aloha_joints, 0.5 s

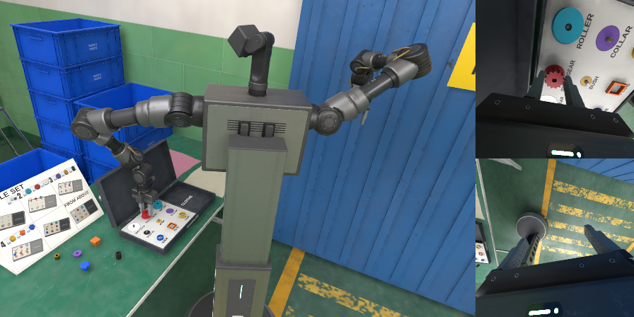R joints -11 126 12 120 -69 29 133, 374 -492 1299, 0 0 -100, -1 -100 0, 110. L joints 32 77 -102 120 -26 -39 -96, 170 441 864, 0 0 -100, -44 -90 0, 37. Torso joints 933. Base. Camera -997 122 1845, 87 -6 -50, -3 -100 8
[0.558, 1.337, -1.786, 2.089, -0.447, -0.676, -1.684, 0.33, -0.201, 2.192, 0.208, 2.094, -1.207, 0.504, 2.325, 1.00, 0.933, 0.000, 0.000, 0.000]

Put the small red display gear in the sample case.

[0.545, 1.319, -1.789, 2.060, -0.426, -0.669, -1.698, 0.00, -0.201, 2.192, 0.208, 2.093, -1.207, 0.504, 2.325, 1.00, 0.933, 0.000, 0.000, 0.000]
